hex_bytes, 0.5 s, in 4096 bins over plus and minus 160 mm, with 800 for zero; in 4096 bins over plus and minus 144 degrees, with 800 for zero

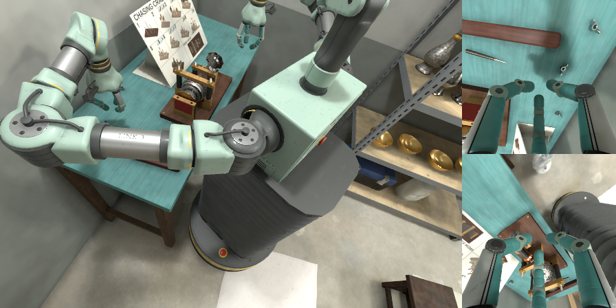R 157 492 861, 0 100 0, 10 0 -100, 28, tips 0 -22 147, 19 11 147, -19 11 147. L -278 584 523, 1 100 0, -92 1 -40, 21, tips 0 22 145, 15 -9 144, -14 -8 144. Base. Camera 1522, 15 83 54, 98 -18 0

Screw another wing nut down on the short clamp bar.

800800800800800800CE18008008008008008008008008007518D190E7FE805703C728007FC81282E7E98187D17E9818800800800
